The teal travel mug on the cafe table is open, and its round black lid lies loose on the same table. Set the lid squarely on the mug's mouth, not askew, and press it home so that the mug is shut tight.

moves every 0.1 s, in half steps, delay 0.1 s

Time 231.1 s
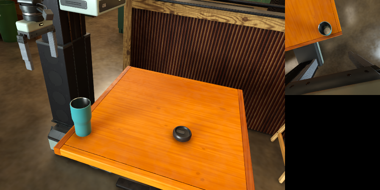C534 R420584429501600501465501406110e423517453

hold
R517500500500502500500
R546500499498504501500
R575500498498506501500
R595500499500508500500
R605500499500510500500
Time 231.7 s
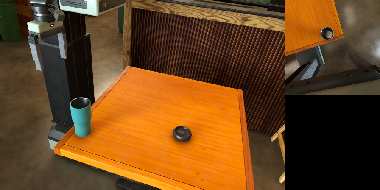C534 R433584429500600500461500408110e434517453

R610500500500510500500
R610500500499510498500
R608500499500510497500
R608500499500510497500
R608500499500508497500
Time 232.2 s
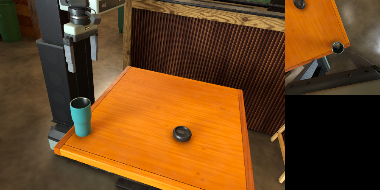C534 R459584429499600500453500412110e454517453

R609500498499508498500
R606500498499510498500
R608500499500510497500
R608500499500510497500
R606500498500510497500
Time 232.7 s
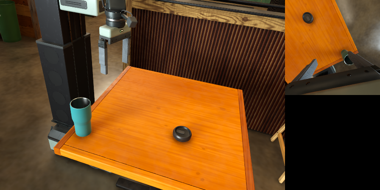C534 R488584429499600500445500416110e478517452

R608500499499510498500
R609500498499508498500
R609500498500508497500
R608500499500510497500
R608500499500510500500
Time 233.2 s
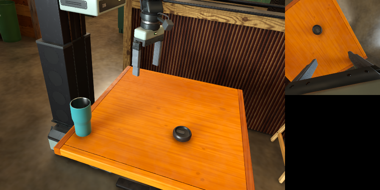C534 R519584428500600500438500422110e507517450

R608500499500510500500
R606500498500510497500
R608500499500510497500
R608500499499508498500
R595500499499508498500
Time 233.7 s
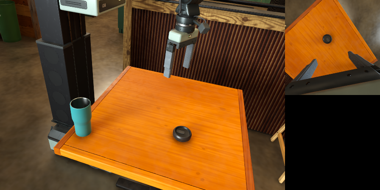C534 R544584428499600500431500427110e528517448

R573500499500506497500
R542500500
R517500500
hold
hold
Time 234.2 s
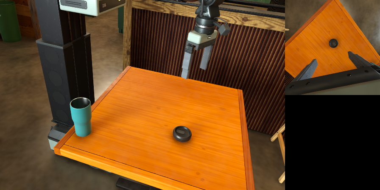C534 R558584428500600500429500430110e542517446

hold
R500502500
R500508500e500510500
R500518500e500518500
R500528500e500528500
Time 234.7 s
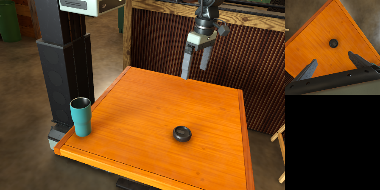C534 R558586428500600500429500430110e542519446

R500538500e500538500
R500546500e500542500
R500554500e500546500
R500558500e500546500
R500558500e500546500
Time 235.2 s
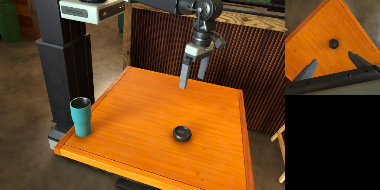C534 R558597428500600500429500430110e542530446

R500558500e500546500
R500556500e500546500
R500560500e500544500
R500558500e500544500
R500558500e500546500
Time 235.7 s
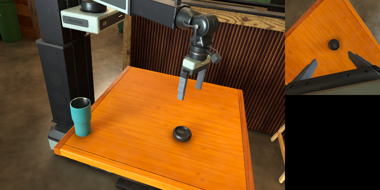C534 R558610428500600500429500430110e542543446

R500558500e500546500
R500558500e500546500
R500558500e500546500
R500558500e500546500
R500560500e500546500
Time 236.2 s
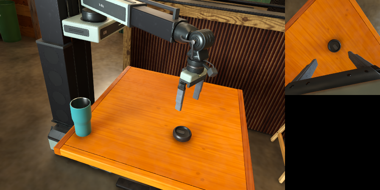C534 R558622428500600500429500430110e542555446

R498558501e500546500
R498560501e500546500
R499560498e500546500
R499558498e502546499
R500558500e500546500
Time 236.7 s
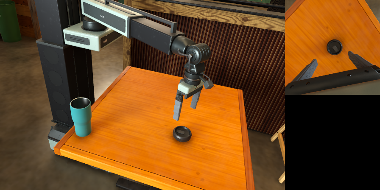C534 R557635428500600500429500430110e542568446

R500558500e501544502
R500558500e501546502
R500554500e501546502
R500546500e501546502
R500534500e501534502
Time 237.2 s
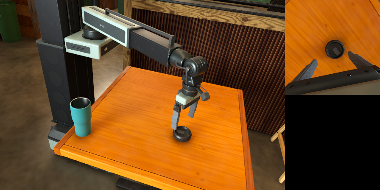C534 R557647428500600500429500430110e542580446

R500520500e501520502
hold
hold
hold
R501500477
R504500458
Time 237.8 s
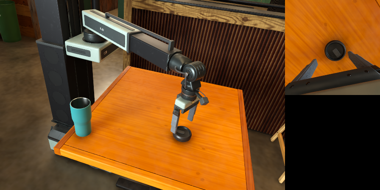C534 R557650428500600500429500430110e542583446

R503500466
R501500487
hold
R500500500
hold
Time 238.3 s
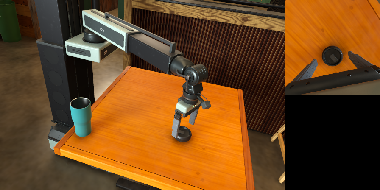C534 R558650422500600500429500430110e542583441

R501510502e501510502
R500526500e501526502
R500538500e501538502
R500538500e500538500
R500526500e501526502
hold
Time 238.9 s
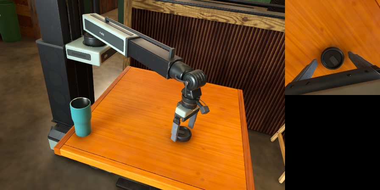C534 R558656422500600500429500430110e542589441

hold
hold
hold
R500500500500502500460
R500500500500502500460
R500500500500500500460
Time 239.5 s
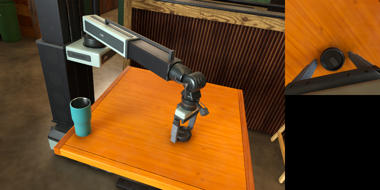C534 R558658422500600500429500430110e542591441

R500500500500500500460
R500500500500500500460
R500500500500500500490
R500500500500500500490
R500500500500500500490
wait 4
R500498500
R500490500e501490502
R500476500e501478502
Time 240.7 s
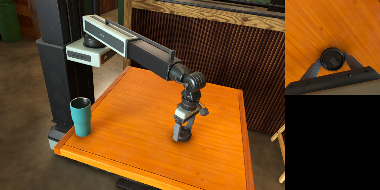C534 R558657422500600500428500430080e543590441

R500462500e500464503
R498452501e498456501
R498444501e500454503
R500442500e500454500
R500440500e500454500
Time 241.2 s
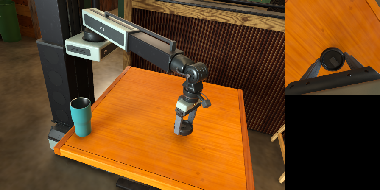C534 R558647422500600500428500430080e542581441

R500438500e501454502
R500440500e501454502
R500438500e500454500
R500440500e500454500
R500440500e500454500
